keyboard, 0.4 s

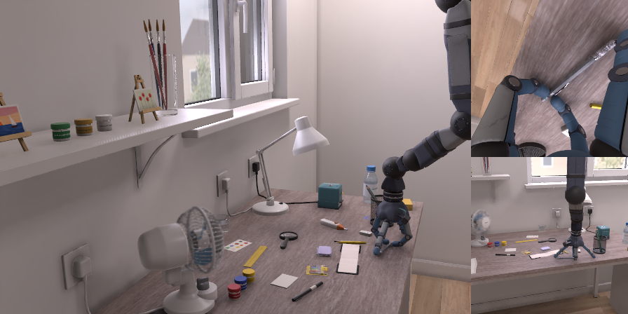R 475 599 1423, -1 100 -2, -78 0 63, 9, tips 0 -12 132, 114 0 129, 0 13 132, -114 0 129. Base. Camera 599, -1 20 98, 100 3 0

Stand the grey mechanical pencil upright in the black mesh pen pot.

> x9 thumb 0 5 0 middle 0 -5 0
